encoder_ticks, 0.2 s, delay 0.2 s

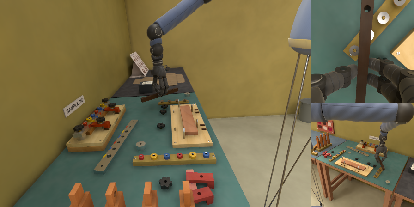R joints 92 56 -120 99 -62 -4 -3, 711 -450 91, 1 0 -100, -71 71 -1, 11, tips 0 -17 176, 15 17 178, -15 17 178. Torso joints 877. Camera 511 585 426, 21 -91 -36, -98 -19 -9
3095,2683,683,3177,1346,2004,2016,11,0,-17,176,15,17,178,-15,17,178,877

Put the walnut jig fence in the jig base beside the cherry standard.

3104,2646,675,3266,1342,1975,1933,0,0,11,161,15,-7,167,-15,-7,167,873
